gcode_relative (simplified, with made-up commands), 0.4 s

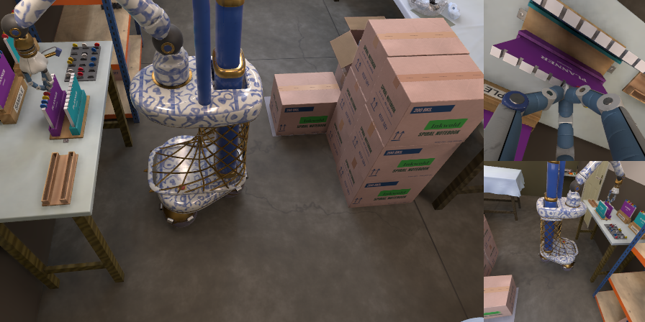R 519 69 936, -1 -1 -100, 0 100 -1, 0, tips 0 -9 145, 5 5 144, -5 5 144. Base. Camera -18 1177 1915, -12 -58 -80, -99 12 6

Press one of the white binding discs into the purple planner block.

G91 G1 X-0.5 Y-1.0 Z-1.8 A0.0 B0.0 C1.3 S37.2
